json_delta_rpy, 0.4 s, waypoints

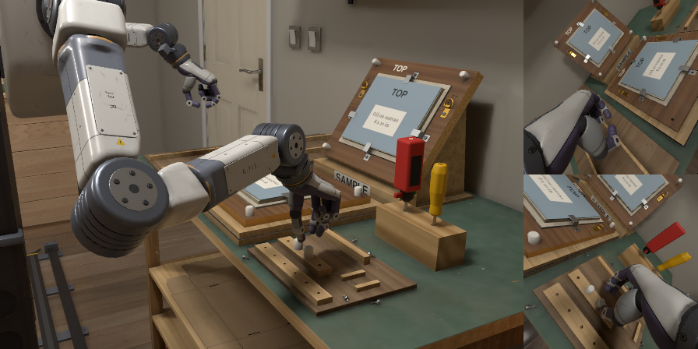R 430 -292 74, 1 0 -100, 94 34 1, 28, tips 15 25 124, 24 68 126, 7 68 125, -10 40 66, -21 40 60. L 451 321 203, 0 0 -100, -90 43 0, 5, tips 18 -33 106, 18 -61 108, 6 -43 74, -10 -40 66, -21 -39 60. Base. Camera -76 -1113 493, 42 85 -30, 90 -44 0

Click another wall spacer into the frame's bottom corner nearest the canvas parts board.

{"right": {"position": {"x": 0.1, "y": -1.1, "z": -29.3}, "rotation": {"roll": -0.1, "pitch": 0.1, "yaw": 0.5}, "thumb": {"thumb_x": 0.1, "thumb_y": 0.2, "thumb_z": 0.7}, "middle": {"middle_x": -0.3, "middle_y": 0.4, "middle_z": 0.5}, "ring": {"ring_x": 0.0, "ring_y": -0.1, "ring_z": -0.1}, "little": {"little_x": 0.5, "little_y": 0.1, "little_z": -0.7}}, "left": {"position": {"x": -0.2, "y": -0.1, "z": 0.1}, "thumb": {"thumb_x": -0.1, "thumb_y": 0.1, "thumb_z": 0.0}, "index": {"index_x": -0.1, "index_y": 0.4, "index_z": -0.2}, "middle": {"middle_x": -0.1, "middle_y": -0.7, "middle_z": -0.2}, "ring": {"ring_x": 0.0, "ring_y": 0.1, "ring_z": 0.3}, "little": {"little_x": 0.2, "little_y": 0.0, "little_z": 0.1}}, "base": {"forward": 0.0, "left": 0.1, "turn_left": 0.0}}
